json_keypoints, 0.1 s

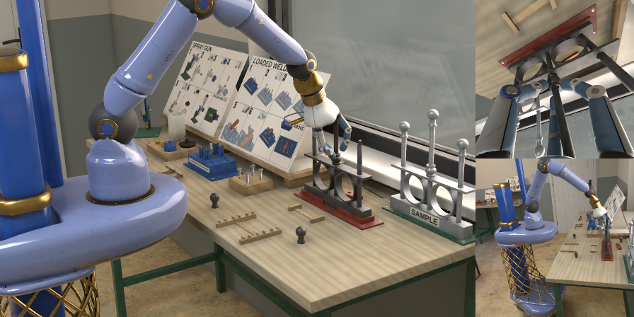R 608 -83 165, 38 1 -92, 76 57 32, 25, tips 0 -20 146, 18 10 146, -18 10 146. Base. Camera -398 -1481 710, 44 84 -31, 88 -47 -5
{"arm": {"points": [562.5, -83.6, 276.0, 591.3, -95.5, 158.0, 625.2, -70.2, 172.1], "thumb": [0.0, -20.2, 146.0], "index": [17.5, 9.8, 146.3], "middle": [-17.8, 10.2, 146.2]}, "base": [0.0, 0.0, 0.000]}

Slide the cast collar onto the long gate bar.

{"arm": {"points": [551.5, -91.1, 288.6, 575.1, -106.7, 168.5, 619.0, -73.9, 186.8], "thumb": [0.0, -27.1, 146.1], "index": [24.3, 13.7, 146.6], "middle": [-23.5, 14.1, 146.5]}}
